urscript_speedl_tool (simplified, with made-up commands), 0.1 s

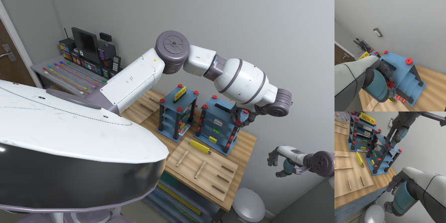R 523 694 414, 0 100 1, -3 -1 100, 31, tips 22 32 153, 33 84 154, 9 83 154. L 400 624 628, -1 100 1, 48 1 -88, 18, tips 23 -39 153, 34 -77 154, 9 -79 154. Base. Camera 890, 3 67 74, 100 -5 0

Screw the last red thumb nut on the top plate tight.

right: speedl(in_tool([0.000, 0.000, 0.000, 0.00, 0.00, 0.00]), a=5)
right: rq_move(189)
right: set_thumb([0.000, 0.000, 0.000])
right: set_index([0.000, 0.000, 0.000])
right: set_middle([0.000, 0.000, 0.000])
left: speedl(in_tool([0.000, 0.005, 0.002, 0.00, -0.02, 1.98]), a=5)
left: rq_move(247)
left: set_thumb([0.000, 0.000, 0.000])
left: set_index([-0.003, 0.012, -0.002])
left: set_middle([0.000, 0.000, 0.000])
set_base([0.000, 0.000, 0.00])
